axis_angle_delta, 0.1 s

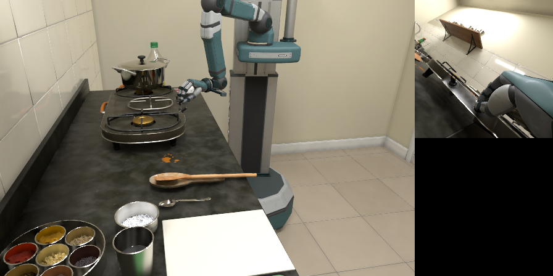R 422 -361 910, 56 -58 -60, 40 -44 80, 2, tips 18 39 124, 19 56 125, 4 54 122. Base. Camera 1783 -232 1343, -91 -2 -41, -2 100 0

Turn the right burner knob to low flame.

position: 0.1 0.1 -0.1; rotation: -0.43 0.89 0.12 14.5; gripper: 0.0; thumb: 0.0 2.9 -1.5; index: 0.1 -2.0 -1.0; middle: 0.0 -0.1 0.0
base: 0.0 0.0 0.0
